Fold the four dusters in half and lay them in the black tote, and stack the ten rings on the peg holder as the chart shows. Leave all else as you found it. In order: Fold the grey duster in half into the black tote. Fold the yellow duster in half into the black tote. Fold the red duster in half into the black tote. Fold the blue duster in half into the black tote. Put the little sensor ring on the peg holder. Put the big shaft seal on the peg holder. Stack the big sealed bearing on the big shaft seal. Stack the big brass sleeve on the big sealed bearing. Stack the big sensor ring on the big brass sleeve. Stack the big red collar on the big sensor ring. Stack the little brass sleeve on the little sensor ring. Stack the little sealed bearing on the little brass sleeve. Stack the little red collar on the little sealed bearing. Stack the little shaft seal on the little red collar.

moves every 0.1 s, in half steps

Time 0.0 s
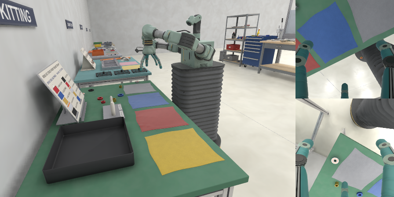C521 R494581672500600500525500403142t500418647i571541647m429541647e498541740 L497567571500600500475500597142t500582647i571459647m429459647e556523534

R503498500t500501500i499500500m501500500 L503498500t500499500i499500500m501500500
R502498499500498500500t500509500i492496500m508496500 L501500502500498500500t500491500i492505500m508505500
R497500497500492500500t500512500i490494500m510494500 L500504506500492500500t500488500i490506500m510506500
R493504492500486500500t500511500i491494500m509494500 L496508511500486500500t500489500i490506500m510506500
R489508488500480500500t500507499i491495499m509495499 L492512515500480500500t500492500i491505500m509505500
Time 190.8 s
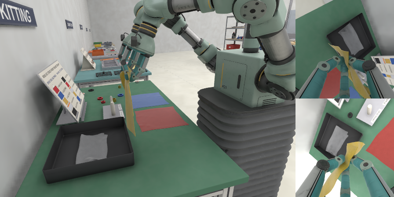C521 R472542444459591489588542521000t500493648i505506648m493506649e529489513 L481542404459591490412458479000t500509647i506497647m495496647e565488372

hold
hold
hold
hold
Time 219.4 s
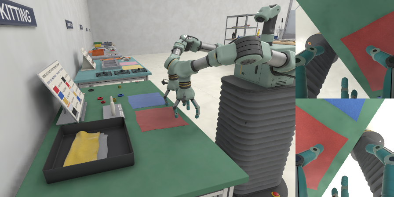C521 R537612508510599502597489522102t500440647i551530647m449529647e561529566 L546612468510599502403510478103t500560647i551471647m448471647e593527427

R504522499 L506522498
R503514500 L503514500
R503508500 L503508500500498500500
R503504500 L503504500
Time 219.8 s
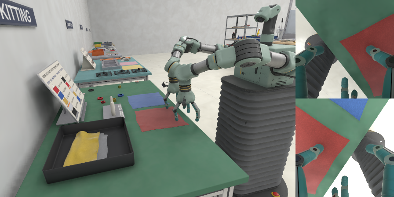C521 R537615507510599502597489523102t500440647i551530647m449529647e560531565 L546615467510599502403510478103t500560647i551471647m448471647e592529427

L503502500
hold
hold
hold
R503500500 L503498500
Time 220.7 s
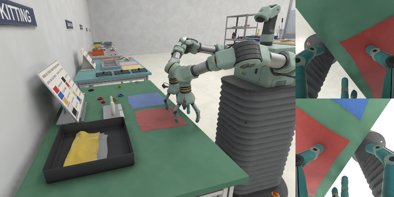C521 R537617507510599502597489522102t500440647i551530647m449529647e560532565 L546617467510599502403510477103t500560647i551471647m448471647e592530427

R501504502 L501504502
R504504502 L501504502
R503504500 L501504502
L503502500
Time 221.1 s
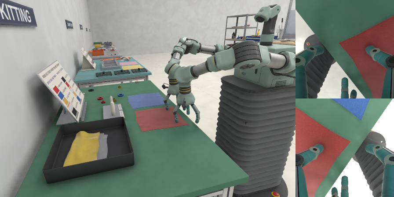C521 R537618507510599502597490522102t500440647i551530647m449529647e560532565 L546618467510599502403510477102t500560647i551471647m448471647e592531427

hold
L503502500
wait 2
R504502502
R507502502 L506502500
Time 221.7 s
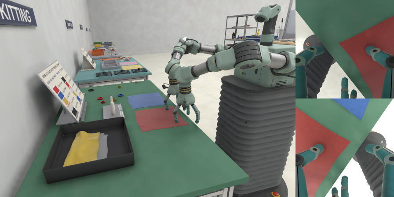C521 R537618507510600502597490522102t500440647i551530647m449529647e560533565 L546618467509600502403509477102t500560647i551471647m448471647e592531427

R508502503 L510504502
R511502504 L513504502
R514502504 L517502504
R520502504 L522502504t500498500
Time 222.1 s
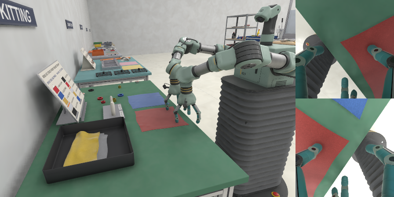C521 R538618507509600502597491523105t500436646i551530647m449529647e560532566 L547618468509600502403509477105t500564646i551471647m448471647e592530426

R521502506t500504500 L524502506
R524502506t500506500 L527502506t500494500
R524502506t500507501 L527502506t500493501
R524502506t500507501 L527504506t500492501
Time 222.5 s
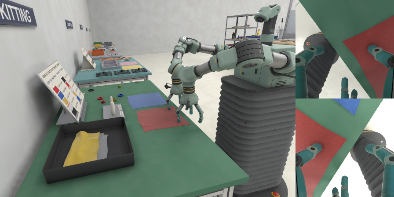C521 R541618508509600502597491523105t500437646i551530647m449529647e560531567 L551618468508600502403509477105t500564646i551471647m448471647e593529425

R524502506t500508501 L525504505t500492501
R524504506 L525504505t500491501
R524504506t500508501 L527504506
R525504507t500509501 L527504506t500490501
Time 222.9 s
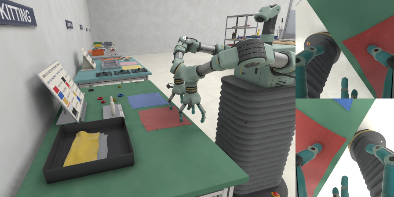C521 R544618509508600502597491523105t500437646i551530647m449529647e560531569 L554618469508600502403508477105t500563646i551471647m448471647e594529423

R525504507t500510501 L528504505
R525504507 L528504505t500489500
R525504507t500510501 L528504505
R525502507t500510500 L527504506
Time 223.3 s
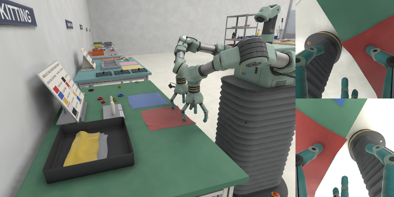C521 R547618509508600502597492523103t500439647i551530647m449529647e560530570 L557618470508600502403508477102t500559646i551471647m448471647e595528422

R525504507t500510500 L527504506
R524504506t500509500 L527504506t500492501
R524504506 L527504506
R525504507 L527504506
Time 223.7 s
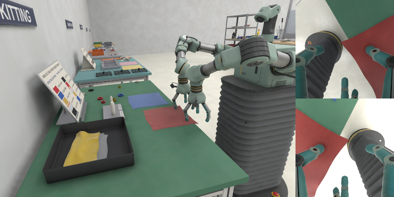C521 R551618510508600502597491523101t500442646i551530647m449529647e560529571 L560618471508600502403508477102t500559646i551471647m448471647e596527421

R524504509 L527504506
R521504506t500506501 L525504505t500493501
R518504505 L521504503
R515504505 L518504503
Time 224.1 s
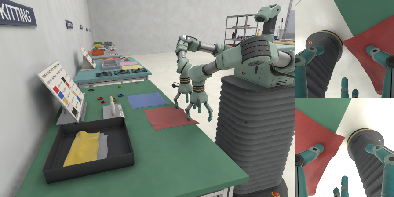C521 R553618511508600502597492523103t500440647i551530647m449529647e561529572 L563618471508600502403508477103t500560647i551471647m448471647e596527421

R512504505
Rt500507500
L511504501
R508504503
Lt500491500
